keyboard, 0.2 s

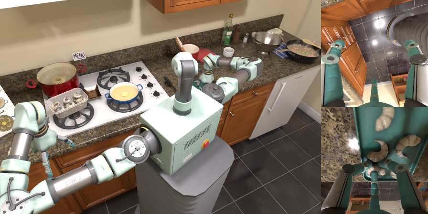R 320 998 1203, 0 100 0, 100 0 -7, 20, tips 0 -15 147, 17 9 147, -17 10 147. L -414 771 512, 0 100 0, 74 0 67, 142, tips 0 82 147, 71 -41 147, -71 -41 147. Base. Camera 1930, 1 69 72, 100 -2 0

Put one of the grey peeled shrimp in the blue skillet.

R> x17 thumb 0 3 -2 index -6 -3 -3 middle 6 -3 -3
